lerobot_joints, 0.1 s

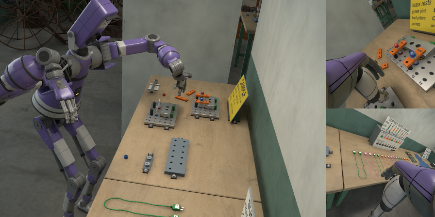R joints 145 93 -78 124 -98 102 -132, 375 -406 318, 0 0 -100, 92 -38 0, 96, tips 15 -12 123, 21 106 124, 4 106 125, -13 107 122. L joints 130 58 -110 98 71 -108 136, 489 398 126, 0 0 -100, 18 -98 0, 38, tips 15 -20 124, 24 -73 125, 6 -73 125, -10 -40 66. Torso joints 428. Base. Camera 1177 -1188 954, -39 78 -48, 87 48 7
{"right_j1.pos": 144.9, "right_j2.pos": 92.8, "right_j3.pos": -77.7, "right_j4.pos": 124.0, "right_j5.pos": -97.8, "right_j6.pos": 101.6, "right_j7.pos": -131.8, "right_grip.pos": 100, "right_thumb_x.pos": 15.0, "right_thumb_y.pos": -12.1, "right_thumb_z.pos": 123.1, "right_index_x.pos": 21.1, "right_index_y.pos": 105.7, "right_index_z.pos": 124.2, "right_middle_x.pos": 4.0, "right_middle_y.pos": 106.3, "right_middle_z.pos": 125.3, "right_ring_x.pos": -12.5, "right_ring_y.pos": 106.7, "right_ring_z.pos": 121.6, "left_j1.pos": 129.8, "left_j2.pos": 58.3, "left_j3.pos": -110.1, "left_j4.pos": 97.7, "left_j5.pos": 70.9, "left_j6.pos": -108.1, "left_j7.pos": 135.8, "left_grip.pos": 40, "left_thumb_x.pos": 14.5, "left_thumb_y.pos": -19.9, "left_thumb_z.pos": 124.3, "left_index_x.pos": 23.9, "left_index_y.pos": -73.1, "left_index_z.pos": 125.3, "left_middle_x.pos": 5.8, "left_middle_y.pos": -73.2, "left_middle_z.pos": 125.2, "left_ring_x.pos": -10.1, "left_ring_y.pos": -40.0, "left_ring_z.pos": 66.3, "t1.pos": 427.8, "forward.pos": 0.0, "left.pos": 0.0, "turn_left.pos": 0.0}

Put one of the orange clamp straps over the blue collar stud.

{"right_j1.pos": 145.0, "right_j2.pos": 92.7, "right_j3.pos": -77.7, "right_j4.pos": 124.1, "right_j5.pos": -97.7, "right_j6.pos": 101.6, "right_j7.pos": -131.7, "right_grip.pos": 100, "right_thumb_x.pos": 14.9, "right_thumb_y.pos": -12.0, "right_thumb_z.pos": 123.1, "right_index_x.pos": 21.1, "right_index_y.pos": 105.6, "right_index_z.pos": 124.3, "right_middle_x.pos": 3.9, "right_middle_y.pos": 106.3, "right_middle_z.pos": 125.3, "right_ring_x.pos": -12.6, "right_ring_y.pos": 106.7, "right_ring_z.pos": 121.6, "left_j1.pos": 131.0, "left_j2.pos": 61.6, "left_j3.pos": -109.9, "left_j4.pos": 99.3, "left_j5.pos": 69.3, "left_j6.pos": -108.1, "left_j7.pos": 132.5, "left_grip.pos": 40, "left_thumb_x.pos": 14.7, "left_thumb_y.pos": -19.8, "left_thumb_z.pos": 124.3, "left_index_x.pos": 24.2, "left_index_y.pos": -72.4, "left_index_z.pos": 125.2, "left_middle_x.pos": 5.8, "left_middle_y.pos": -72.9, "left_middle_z.pos": 125.2, "left_ring_x.pos": -10.1, "left_ring_y.pos": -39.9, "left_ring_z.pos": 66.3, "t1.pos": 427.8, "forward.pos": 0.0, "left.pos": 0.1, "turn_left.pos": 0.0}
